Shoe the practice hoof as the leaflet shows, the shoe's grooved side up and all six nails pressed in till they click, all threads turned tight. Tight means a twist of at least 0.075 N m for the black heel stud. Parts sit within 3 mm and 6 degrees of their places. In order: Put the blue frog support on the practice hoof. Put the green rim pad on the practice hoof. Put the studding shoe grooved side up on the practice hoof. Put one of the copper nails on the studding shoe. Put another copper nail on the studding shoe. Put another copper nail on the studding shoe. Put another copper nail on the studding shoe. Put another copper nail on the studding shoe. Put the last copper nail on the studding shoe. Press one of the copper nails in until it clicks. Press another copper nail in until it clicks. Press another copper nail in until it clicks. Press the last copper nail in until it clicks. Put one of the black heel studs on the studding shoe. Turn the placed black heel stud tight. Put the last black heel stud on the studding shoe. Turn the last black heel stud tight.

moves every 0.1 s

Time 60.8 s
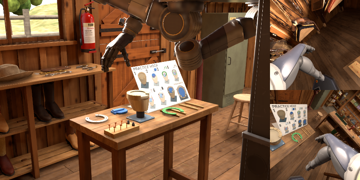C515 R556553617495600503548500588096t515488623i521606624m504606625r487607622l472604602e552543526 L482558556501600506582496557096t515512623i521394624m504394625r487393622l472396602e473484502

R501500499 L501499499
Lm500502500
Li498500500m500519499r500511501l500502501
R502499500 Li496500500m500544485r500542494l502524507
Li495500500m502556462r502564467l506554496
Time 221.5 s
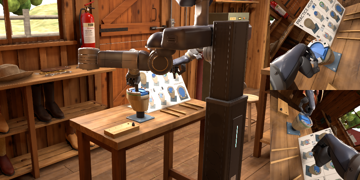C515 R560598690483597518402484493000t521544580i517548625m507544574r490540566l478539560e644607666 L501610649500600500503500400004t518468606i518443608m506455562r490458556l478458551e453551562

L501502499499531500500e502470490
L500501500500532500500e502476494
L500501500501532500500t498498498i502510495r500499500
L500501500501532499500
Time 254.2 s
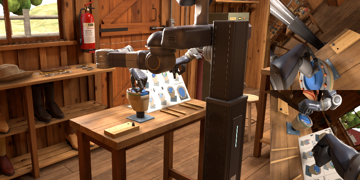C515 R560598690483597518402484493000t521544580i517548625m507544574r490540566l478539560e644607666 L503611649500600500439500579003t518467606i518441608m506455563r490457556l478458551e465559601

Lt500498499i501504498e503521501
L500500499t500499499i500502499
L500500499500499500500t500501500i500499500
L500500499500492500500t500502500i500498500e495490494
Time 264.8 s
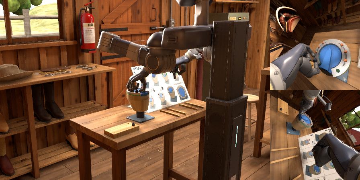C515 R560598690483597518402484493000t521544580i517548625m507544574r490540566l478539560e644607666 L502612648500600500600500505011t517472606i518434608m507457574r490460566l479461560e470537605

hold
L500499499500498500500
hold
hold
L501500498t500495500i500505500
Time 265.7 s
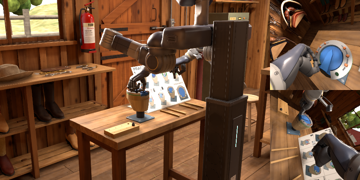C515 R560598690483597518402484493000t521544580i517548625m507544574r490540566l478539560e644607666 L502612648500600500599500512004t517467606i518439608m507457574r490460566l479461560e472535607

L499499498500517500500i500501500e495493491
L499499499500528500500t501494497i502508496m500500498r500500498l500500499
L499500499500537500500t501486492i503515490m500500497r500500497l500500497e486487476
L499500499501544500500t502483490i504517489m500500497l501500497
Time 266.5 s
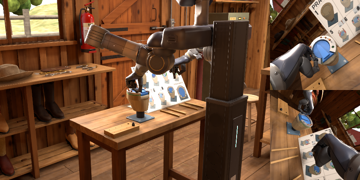C515 R559598690483597518402484493000t521544580i517548625m507544574r490540566l478539560e644607666 L501612648500600500550500413002t518467606i518442607m507457569r490460561l479460555e459530577

L501501500500539500500t500491495i502508496m500500497l500500498e486515458
L501501500500535500500t499493496i501507497m500500497r500499497l500500498e490518467
L501501500500533500500t499494497i501506497m500500497r500499497l500499498
L501500500500530499500t498495497m500500497e496513483
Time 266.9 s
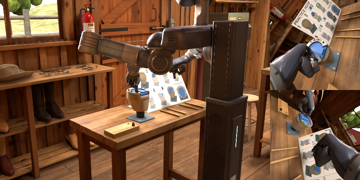C515 R559598690483597518402484493000t521544580i517548625m507544574r490540566l478539560e644607666 L501612648500600500496500400003t519467606i518441608m507457565r490459558l479460552e455535563

L501500500500529499500t498496498i501506497m500499498r500499498l500499499
L501500500501530500500l500499499e495526492
L502500500501531500500m500498499r500499499e494544495
L503500499500532500500m500499499r500498499e496555501
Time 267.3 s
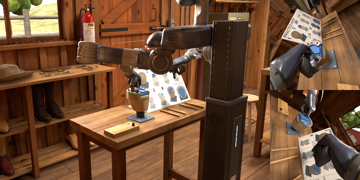C515 R559598690483597518402484493000t521544580i517548625m507544574r490540566l478539560e644607666 L501612649501600500453500412002t517466606i518442608m507455563r490459556l478458551e453548558

L502500498500535501500t500497499e501557510
L501501498500543501500
L502501499500547500500t500498499i501504498m500500501
L502501499500546500500r500500501l500500501
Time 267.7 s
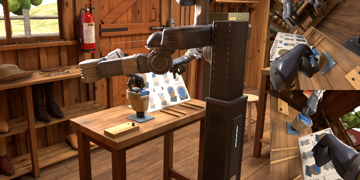C515 R560598690483597519402484493000t521544580i517548625m507544574r490540566l478539560e644607666 L502612649501600500410501456003t517466606i518441608m507455563r490457556l478458551e454565568

L502500498500540501500e507501535
L501500497501530501500m500501501r500501502
L500500497501520501500m500501501
L499500498500509500500t500499499i500503498m500501502l501501501
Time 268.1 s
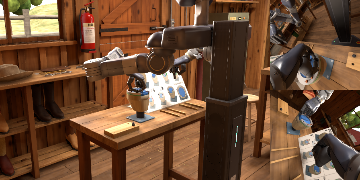C515 R560598690483597518402484493000t521544580i517548625m507544574r490540566l478539560e644607666 L503612649501600500400501502003t517466606i518441608m507456564r490458557l478458552e456566580

Lm500500502r500500501l501501502
Lt501498499i501504498m500500502r500500501
Li501505498
Lt501495498i502508497r500501501
Lt501489495i502513493
Lt502483491i503518489m500500499r500500499l500500499
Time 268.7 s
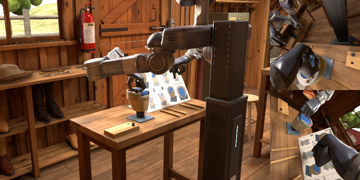C515 R560598690483597518402484493000t521544580i517548625m507544574r490540566l478539560e644607666 L503612649501600500400501504002t517466606i518442608m507456566r490459559l479459554e457566581

Lt503480489i505520486m500499498l500499498
L500501499500501501500t503479488i505521485r499499498
Lt503478486i505523483m500499498r499499498
L500501498500502500500m500500498l500500499
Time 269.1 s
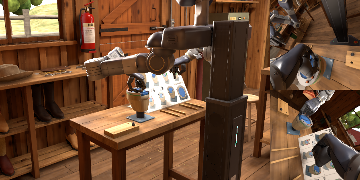C515 R560598690483597518402484493000t521544580i517548625m507544574r490540566l478539560e644607666 L503612649500600500400500505002t517466606i518441609m507455564r490458557l478458552e457566581

L500501498500505500500
L500501498500508500500e502497507
L500501498500511500500
L500501498500513500500
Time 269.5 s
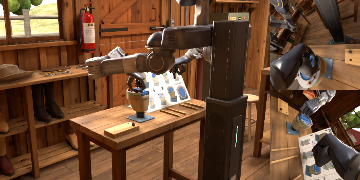C515 R560598690483597518402484493000t521544580i517548625m507544574r490540566l478539560e644607666 L503611649500600500402500519002t519466606i518442609m507455563r490457556l478459551e458565584

L500501497500515500500
L500501497500516500500
L500501497500516500500
L500501497500516500500e506495514
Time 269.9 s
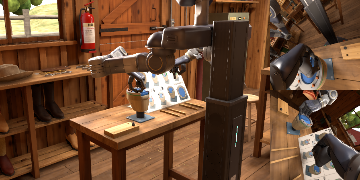C515 R560598690483597518402484493000t521544580i517548625m507544574r490540566l478539560e644607666 L503611649501600500408501540002t520466606i518442609m507455563r490457556l478459551e460565590

L500501497500516500500
L500501496500516500500
L500501496500514500500
L500501496500510500500
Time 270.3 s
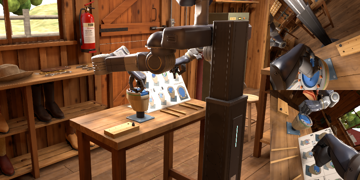C515 R560599690483597518402484493000t521544580i517548625m507544574r490540566l478539560e644607666 L503611649501600500419501558003t521466606i518442609m507455563r490457556l478459551e462563595

hold
L499501496500502501500
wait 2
Lt498486492i503515490
Lt500497499i501503499
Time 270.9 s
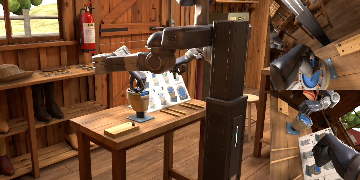C515 R560598690483597518402484493000t521544580i517548625m507544574r490540566l478539560e644607666 L503611649500600500420500560003t521466606i518442609m507455563r490457556l478459551e463563596

Lt500501500i500499500
L499501496500501500500t500503501i499497500
Lt500504500i499496499
Lt500506501i499493499m500500502r500501501l500501501
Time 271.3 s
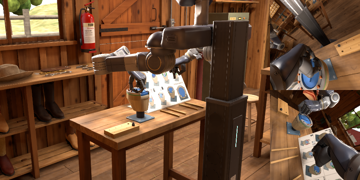C515 R560598690483597518402484493000t521544580i517548625m507544574r490540566l478539560e644607666 L503612648500600500420500560006t521468606i518439609m507455563r490457556l478459551e463563596

Lt498508500i499493499m500501506r500501504l500501504
Lt497508501i500496500m500502507l500501503
Lt496507500m500501507r500501503l501501506
Lt496505500m500500506r501502504l501501504
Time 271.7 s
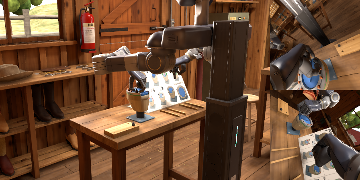C515 R560598690483597518402484493000t521544580i517548625m507544574r490540566l478539560e644607666 L503612649500600500420500560016t518476606i517433608m507457570r490459560l478460555e463563596

Li500500499l501501504
Lt498501500r500501503
L500496497500499500500r500500502
L499487495500497500500t501498500
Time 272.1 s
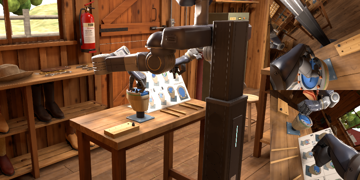C515 R560598690483597518402484493000t521544580i517548625m507544574r490540566l478539560e644607666 L503611648500600500420500560019t515478606i517433607m507456574r490461564l479461559e462563595

L498482489500490500500t502495500r500499502e490492483
L496487478500479500500e482498463
L494494469500470500500e479505447
L493498465500467499500e482507439
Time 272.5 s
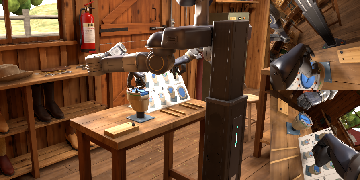C515 R560598690483597518402484493000t521544580i517548625m507544574r490540566l478539560e644607666 L501606640500600500406500534014t517474606i517433607m507456574r490460566l479461559e456562581

L492498465500467499500e488507436
L493498466500466499500e494504433
L494499467500466500500
L494500468500467500500
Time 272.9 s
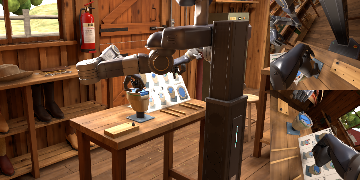C515 R559598690483597518402484493000t521544580i517548625m507544574r490540566l478539560e644607666 L498605625500600500402500482014t517473606i517433607m507456574r490460566l479461559e454564551

L494503471500467499500e514505437
L495509476500466500500e518502442
L497515482499466500500
L498522490499467500500
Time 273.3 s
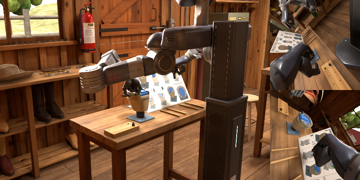C515 R560598690483597519402484493000t521544580i517548625m507544574r490540566l478539560e644607666 L496609614500600500424500435014t517473606i517433607m507456574r490460566l479461559e462566525

L499528495500467500500
L500532498500466500500
L501533499500466500500
L501533499500467500500
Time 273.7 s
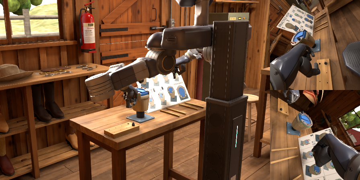C515 R559598690483597518402484493000t521544580i517548625m507544574r490540566l478539560e644607666 L496624613501600499466500406014t517473606i517433607m507456574r490460566l479461559e470571514

L501532499500467500500
L501532499500468501500
L500531500500472501500
L499528500501481501500
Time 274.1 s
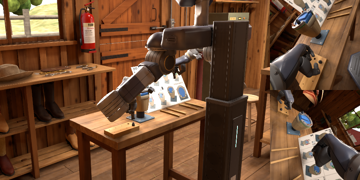C515 R559598690483597518402484493000t521544580i517548625m507544574r490540566l478539560e644607666 L497638613502600500513500401014t517473606i517433607m507456574r490460566l479461559e483590511

L499524500500490501500
L499518500e507507501
L500512499e499498500
L500506498500500501500e498497500
